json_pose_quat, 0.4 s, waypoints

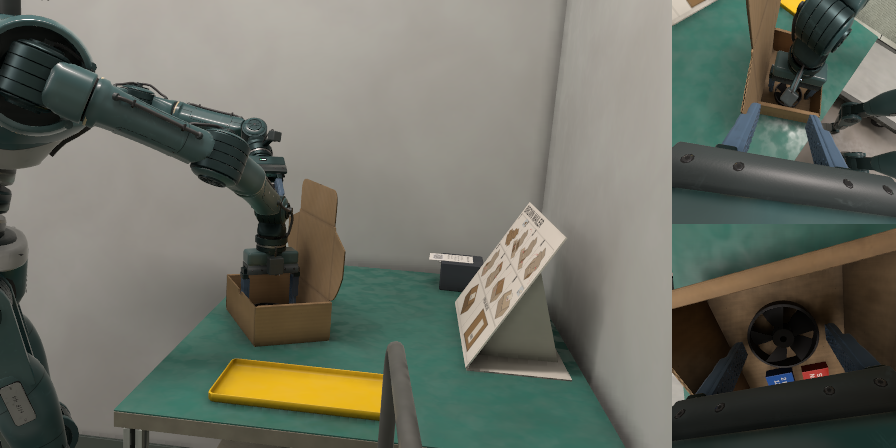R 523 -63 792, 1 0 -100, 99 -11 1, 94. L 566 76 991, -9 -70 -71, -99 11 1, 55. Base. Camera -43 -1393 1251, 47 86 -19, 88 -46 6
{"right": {"position": [0.523, -0.063, 0.792], "rotation": [0.004, 0.744, 0.669, 0.006], "gripper": 0.094}, "left": {"position": [0.566, 0.076, 0.991], "rotation": [0.288, 0.618, -0.687, 0.251], "gripper": 0.055}, "base": [0.000, 0.000, 0.000]}

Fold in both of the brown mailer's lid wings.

{"right": {"position": [0.522, -0.074, 0.875], "rotation": [0.003, 0.748, 0.664, 0.006], "gripper": 0.092}, "left": {"position": [0.567, 0.076, 0.991], "rotation": [0.287, 0.620, -0.686, 0.252]}}
